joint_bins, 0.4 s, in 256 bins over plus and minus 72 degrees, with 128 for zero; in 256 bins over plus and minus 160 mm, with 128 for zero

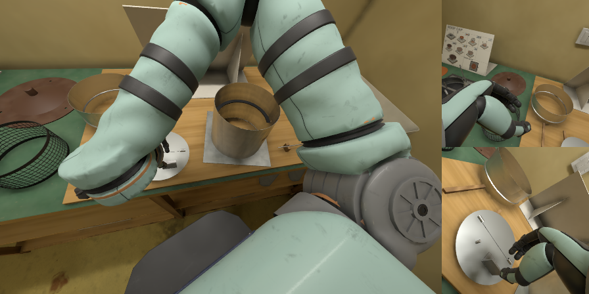R joints 125 32 -94 129 -137 119 -84, 364 -38 86, -6 -18 -98, 95 -32 0, 25, tips 13 20 105, 18 58 106, 3 58 105. L joints 120 111 -84 129 121 -58 103, 455 234 284, 11 -74 -66, -93 -31 20, 27, tips 12 -20 105, 17 -59 105, 3 -59 105. Torso joints 182. Base. Head -32 49. Camera 161 -40 434, 39 -35 -85, -52 -84 11

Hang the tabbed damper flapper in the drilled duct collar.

128 127 127 128 127 129 130 74 128 130 129 128 126 128 128 128 128 128 128 128 128 128 128 128 83 128 128 128 128 128 128 128 128 128 128 128 128 128 128 128
